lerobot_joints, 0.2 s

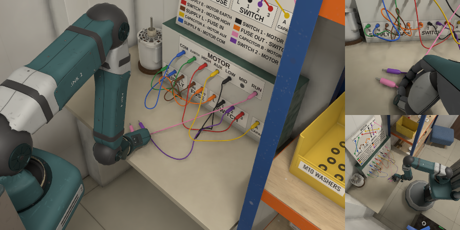R joints 11 75 121 -70 56, 519 -49 797, 53 41 -74, 61 -79 1, 0, tips 18 39 106, 19 52 108, 7 45 63. Torso joints 759. Base. Camera -258 -393 1717, 69 19 -70, 27 -96 1
{"j1.pos": 10.6, "j2.pos": 75.4, "j3.pos": 120.8, "j4.pos": -70.0, "j5.pos": 56.0, "grip.pos": 0, "thumb_x.pos": 18.3, "thumb_y.pos": 38.9, "thumb_z.pos": 105.9, "index_x.pos": 19.3, "index_y.pos": 52.1, "index_z.pos": 107.7, "middle_x.pos": 6.6, "middle_y.pos": 44.8, "middle_z.pos": 62.9, "t1.pos": 759.5, "forward.pos": 0.0, "left.pos": 0.0, "turn_left.pos": 0.0}

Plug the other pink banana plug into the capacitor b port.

{"j1.pos": 10.6, "j2.pos": 75.4, "j3.pos": 120.8, "j4.pos": -70.0, "j5.pos": 56.1, "grip.pos": 8, "thumb_x.pos": 17.2, "thumb_y.pos": 28.9, "thumb_z.pos": 107.3, "index_x.pos": 17.2, "index_y.pos": 64.7, "index_z.pos": 107.6, "middle_x.pos": 6.6, "middle_y.pos": 43.2, "middle_z.pos": 70.2, "t1.pos": 759.3, "forward.pos": 0.0, "left.pos": 0.0, "turn_left.pos": 0.0}
